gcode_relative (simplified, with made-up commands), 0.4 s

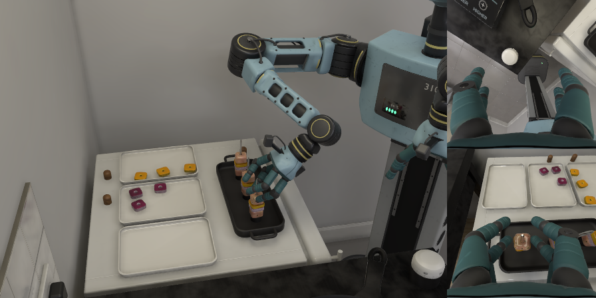R 471 -203 112, 59 -45 -67, -60 -80 1, 32, tips 19 -25 131, 19 23 131, -19 24 132, -19 -25 132. L 399 165 283, 0 0 -100, 0 -100 0, 112, tips 19 66 131, 19 -66 131, -19 -66 131, -19 66 131. Base. Camera 1164 384 837, -59 -59 -56, -70 71 -1

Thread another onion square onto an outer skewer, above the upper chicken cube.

T1 G91 G1 X6.1 Y-11.9 Z55.4 A1.5 B1.8 C9.2 S45.7
T1 M100 (middle) 0.0 -9.4 0.0
T1 M100 (ring) 0.0 5.0 0.0
T2 G91 G1 X-0.1 Y-0.4 Z0.1
